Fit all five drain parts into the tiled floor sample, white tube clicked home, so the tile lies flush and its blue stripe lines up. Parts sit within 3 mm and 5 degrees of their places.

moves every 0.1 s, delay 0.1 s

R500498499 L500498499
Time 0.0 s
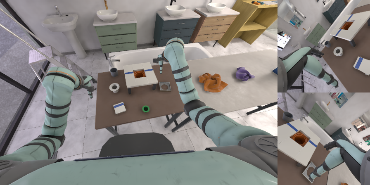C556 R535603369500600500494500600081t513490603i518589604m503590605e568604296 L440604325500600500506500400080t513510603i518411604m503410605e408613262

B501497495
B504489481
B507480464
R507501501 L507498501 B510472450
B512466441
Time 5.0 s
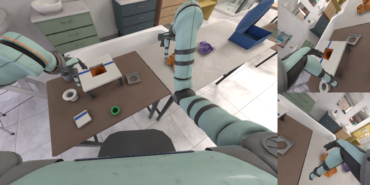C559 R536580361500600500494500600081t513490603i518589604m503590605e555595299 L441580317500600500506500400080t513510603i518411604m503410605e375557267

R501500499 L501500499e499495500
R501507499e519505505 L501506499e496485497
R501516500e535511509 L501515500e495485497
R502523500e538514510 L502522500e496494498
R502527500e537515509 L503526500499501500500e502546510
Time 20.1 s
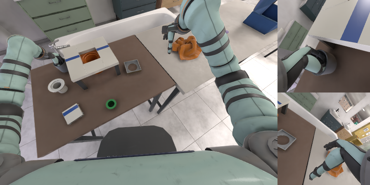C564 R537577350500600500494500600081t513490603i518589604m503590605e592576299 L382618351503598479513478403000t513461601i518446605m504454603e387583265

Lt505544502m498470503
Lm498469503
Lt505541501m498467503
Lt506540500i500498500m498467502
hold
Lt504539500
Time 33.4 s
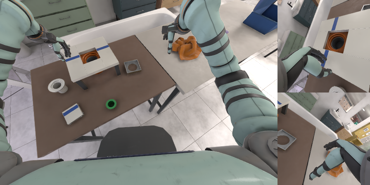C564 R537577350500600500494500600081t513490603i518589604m503590605e592576299 L410587337494596472500471404031t512482604i518438605m503439605e383569270

L459518473495503498500
L463525475496503498500e492516471
L473530481496503499500e500522480
L484532488496503499500
L493527495
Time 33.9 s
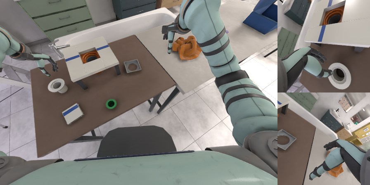C564 R537576350500600500494500600081t513490603i518589604m503590605e592576299 L391601325496593464493464407033t512484605i517438605m503438605e376575252

L498518498499501500500
L500508499
hold
hold
hold
hold
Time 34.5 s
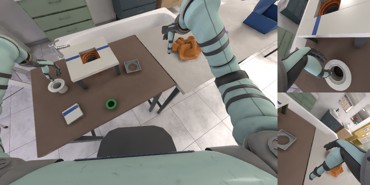C564 R537577350500600500494500600081t513490603i518589604m503590605e592576299 L389608324496593463491463408033t512484605i517438605m503438605e378580250

hold
L502498499
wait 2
L501499499
L501503499
L502508499
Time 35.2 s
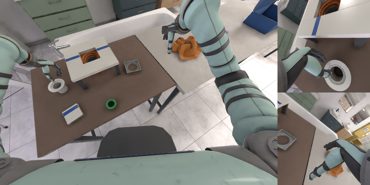C564 R537577350500600500494500600081t513490603i518589604m503590605e592576299 L390608324496593463491463408033t512484605i517438605m503438605e378580250

L501512499
L501514498t500496500i500502500m500502500
L501513497t500494500i500508500m500504500
L500510496t500494500i500504500m500504500e505510498
L500506495t500494500i500505500m500504500e504508499
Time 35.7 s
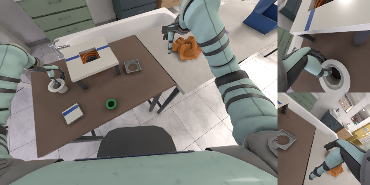C564 R537577350500600500494500600081t513490603i518589604m503590605e592576299 L390616324496593463491463408026t513480605i517442605m503441605e379584248

L501503496t500495500i500504500m500504500
L501500497m500504500
Lt500498499i500501500m500501500
Lt501492498i500505499m500502500
Lt500497500i500504500m500504500
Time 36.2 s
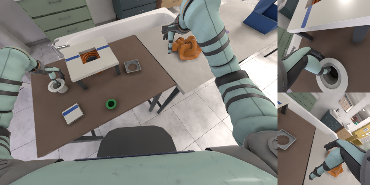C564 R537576350500600500494500600081t513490603i518589604m503590605e592576299 L390618322496593463491463408015t513474604i517447605m503445605e380587247

Lt500497500i500504500
Lt499498500i500504500m500505500
Lt500497500i500505500m500505500
Lt500500501i501500500m500505500
Lt500502500i500499500m500505500
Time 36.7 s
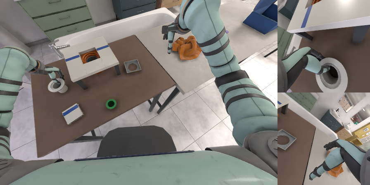C564 R537576350500600500494500600081t513490603i518589604m503590605e592576299 L390617322496593463491463408005t513470604i518452606m503452605e380587247

Lm500505500
Lt500495499i500503500m500500499
Lt501488497i500507498m500501499
Lt502481494i499512496m500503498
L501497499t502481492i499512494m500505497
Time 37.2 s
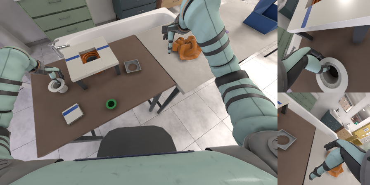C564 R537576350500600500494500600081t513490603i518589604m503590605e592576299 L390617322496593463491463408002t513469604i518452606m503455605e380587247

L501493499t502482493
L501489499i499509496m501506497
L501482500
L502475500500501500500t503483493
L503468501500503500500
